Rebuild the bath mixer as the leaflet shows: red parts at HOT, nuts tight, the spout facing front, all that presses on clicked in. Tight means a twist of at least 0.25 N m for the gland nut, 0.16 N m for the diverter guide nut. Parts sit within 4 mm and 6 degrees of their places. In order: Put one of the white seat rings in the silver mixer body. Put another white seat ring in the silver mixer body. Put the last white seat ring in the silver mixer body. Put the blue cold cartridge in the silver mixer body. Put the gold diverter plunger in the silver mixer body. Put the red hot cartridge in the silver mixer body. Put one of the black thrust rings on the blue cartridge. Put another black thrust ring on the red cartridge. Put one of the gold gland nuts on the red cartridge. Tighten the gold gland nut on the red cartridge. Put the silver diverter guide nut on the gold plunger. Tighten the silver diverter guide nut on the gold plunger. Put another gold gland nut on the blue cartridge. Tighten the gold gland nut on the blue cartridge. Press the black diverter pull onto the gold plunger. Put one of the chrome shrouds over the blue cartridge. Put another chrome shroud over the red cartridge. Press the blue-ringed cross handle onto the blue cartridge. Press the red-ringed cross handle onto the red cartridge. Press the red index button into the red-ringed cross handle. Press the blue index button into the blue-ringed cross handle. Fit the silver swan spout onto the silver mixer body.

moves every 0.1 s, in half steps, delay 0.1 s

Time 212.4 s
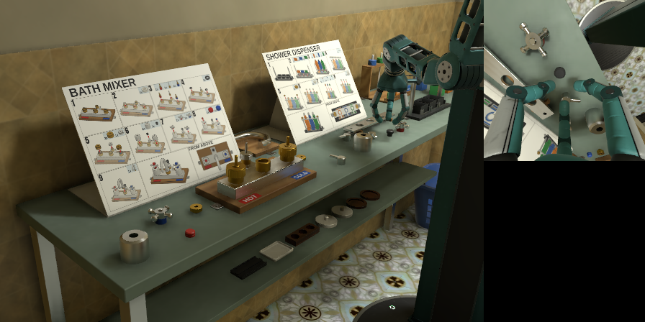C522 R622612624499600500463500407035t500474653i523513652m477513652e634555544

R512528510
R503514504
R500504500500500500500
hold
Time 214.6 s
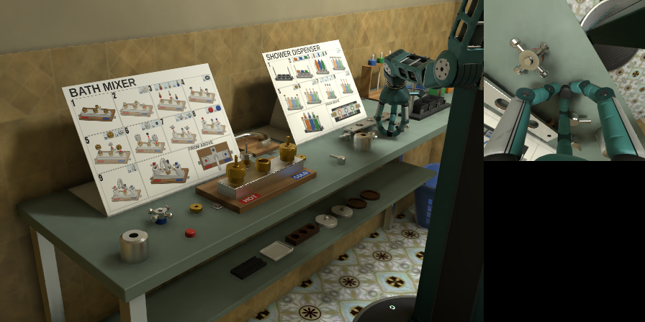C522 R624622625500600500461500408020t500483653i517510653m484509653e634555546

Rt500516491i479488487m521488487
R500490500i480488488m520489488
R498472498
R483452487500498500500
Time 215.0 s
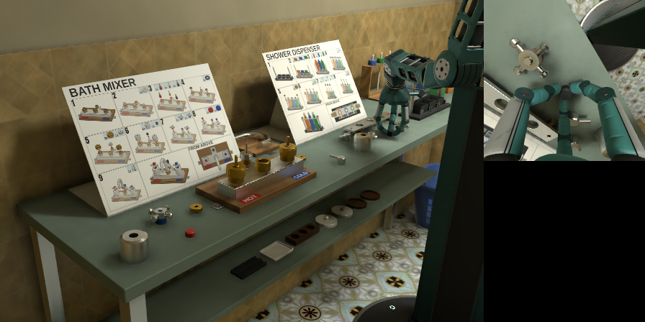C522 R624620625500600500461500408018t500485652i517510652m485509652e634555546

R457438468500494500500
R433442450500488500500
R418458439500486500500
R411474432500486500500
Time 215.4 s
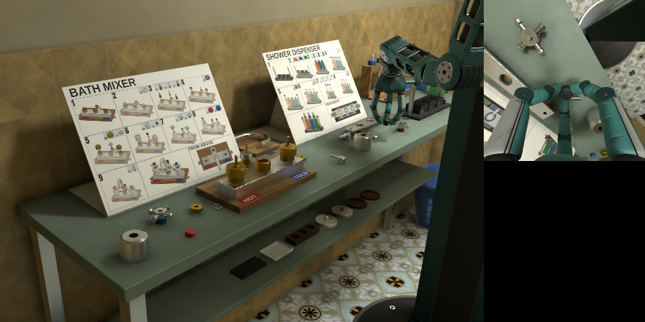C522 R614609618500600501467501406018t500485652i517510652m485509652e633556539

R407482433498484500500
R407486433498484502500
R409488433498484502500
R409488431498484500500
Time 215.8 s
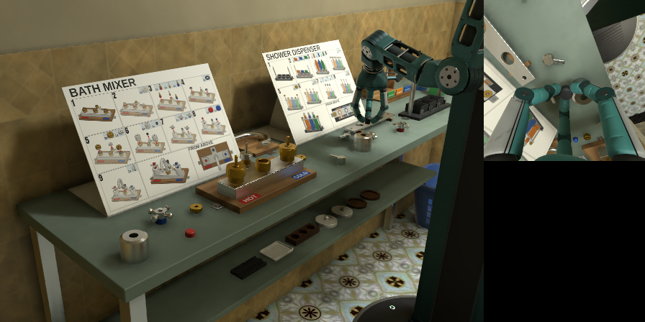C522 R595605604500600501477501403018t500485652i517510652m485509652e631557535

R407486431498484500500
R407488431498484500500
R407488431500486500500
R407486433500486502500
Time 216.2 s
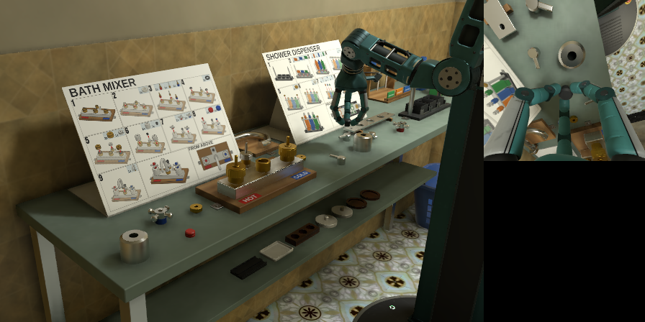C522 R576603589501600501489501401018t500485652i517510652m485509652e626556534

R409486433498484502500
R407486431498484500500
R407488431498484500500
R407488433498484500500
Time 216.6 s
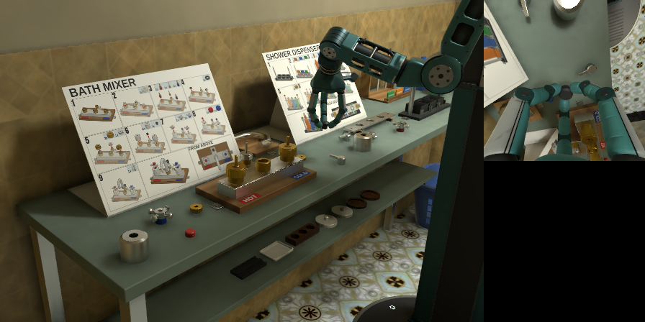C522 R556600575500600501500501400018t500485652i517510652m485509652e615554533

R409486431498484500500
R409486431498484500500
R409486433500484502500
R407486433500486502500
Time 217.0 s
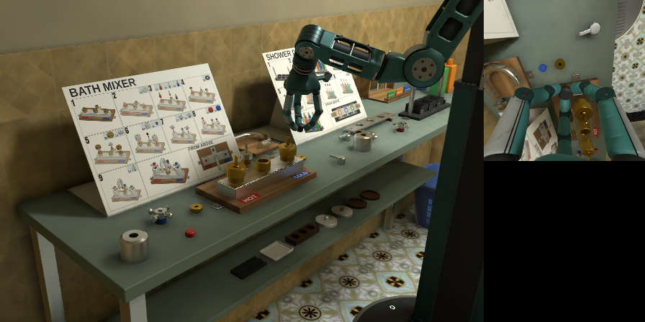C522 R537597560501600500511500401018t500485652i517510652m485509652e601548531

R407486431498486500500
R409486431498484500500
R411486434500484502500
R419488441500486502500
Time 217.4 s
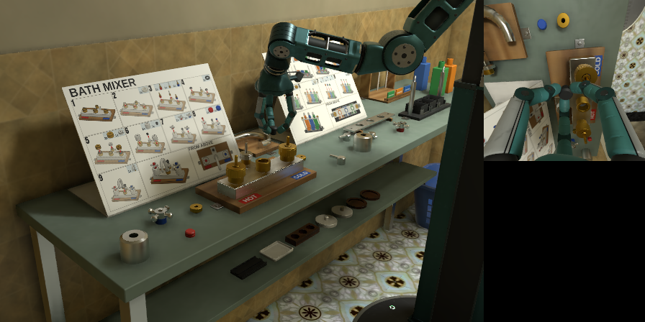C522 R518594546501600500522500402018t500485652i517510652m485509652e585538526

R435490452500490500500
R456492466498492500500
R476496482
R491500494
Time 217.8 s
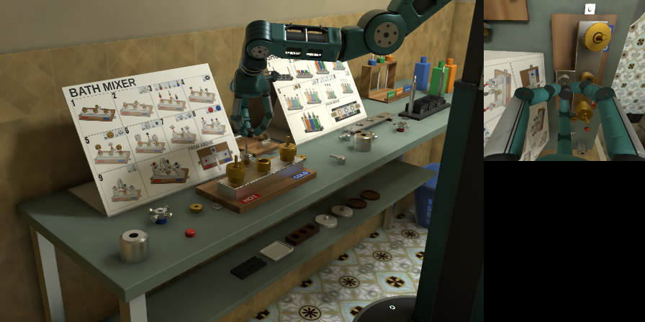C522 R505592537501600500529500404018t500485652i517510652m485509652e576529522

R496498499
hold
hold
hold
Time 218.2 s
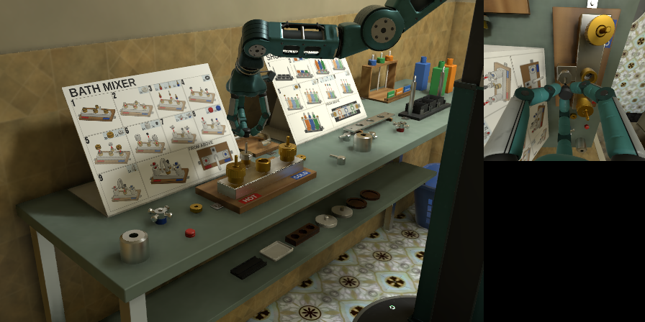C522 R504592536500600500529500404018t500485652i517510652m485509652e575528522

Rt500514493m520490489
Rm520490489
R502504500t500522487i471483479m529485480
R502514500t500528482i464479471m535481472
R502520500i464479470m535481471
R500520500m535481471
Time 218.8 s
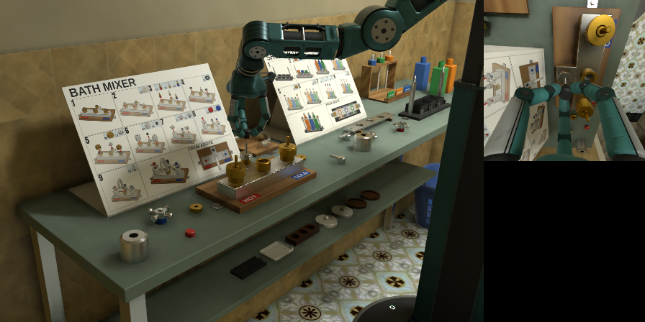C522 R505594536500600500529500404017t500485651i516509652m486508652e575528522

R498518500m535481471
R500514500
R500508500
Ri464479469m535481471
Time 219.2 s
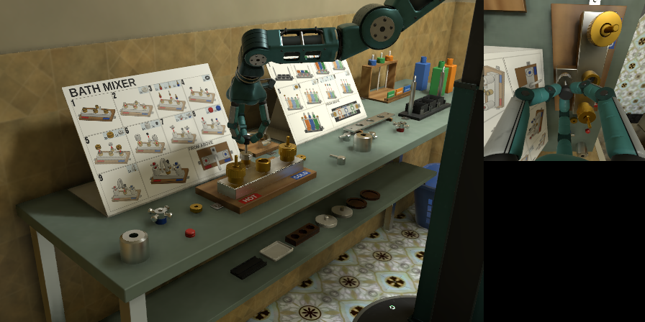C522 R505598537500600500529500404017t500485651i516509652m486508652e575528522

Rm535481471
Rm535481471
Ri464479470m535481472
R500504500m535481472
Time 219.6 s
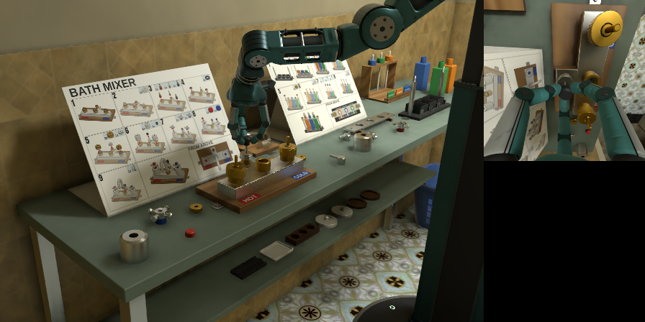C522 R505598536500600500529500404017t500485651i516509652m486508652e575528522

R500510500m535481472
R500516500m535481472
R502520500m535481472
R502528500m535482471
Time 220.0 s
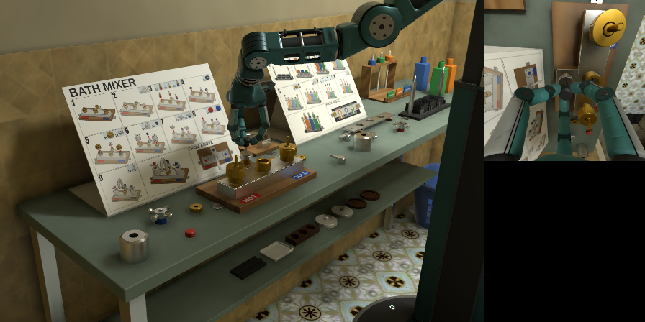C522 R504599537499600500529500404016t500485651i516509651m486508652e574526522

R502532500m535482472
R502532500t500528482i464479472m535480471
hold
R504522499
